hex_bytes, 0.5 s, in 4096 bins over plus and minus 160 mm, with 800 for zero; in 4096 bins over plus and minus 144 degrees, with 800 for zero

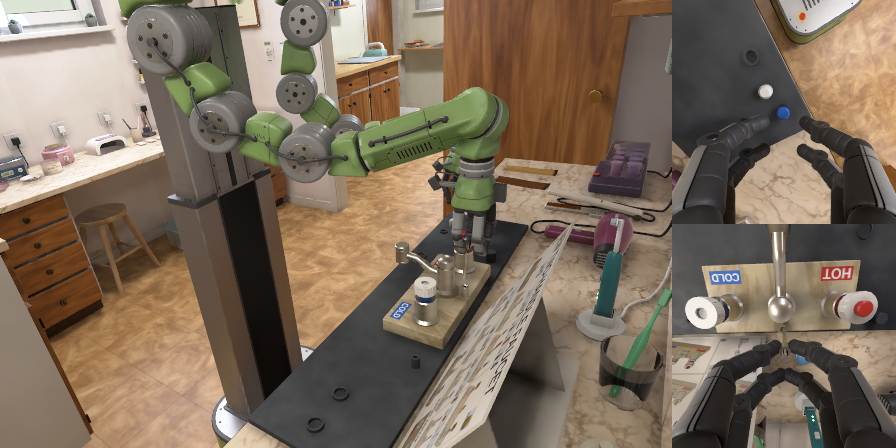R 220 435 746, 0 100 -1, 57 0 82, 5, tips 18 -9 146, 18 12 146, -18 6 145, -18 -4 146. L 302 527 1171, 0 100 -1, -42 1 91, 33, tips 19 24 147, 18 -24 147, -18 -24 146, -18 24 147. Base. Camera 593, -4 43 90, 99 10 0

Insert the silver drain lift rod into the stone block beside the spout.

7FF7FC800800800800FFF8008008008008008008008008008008008007F580E8637FE8017FABDF800800800800800800800800800800800800800800800
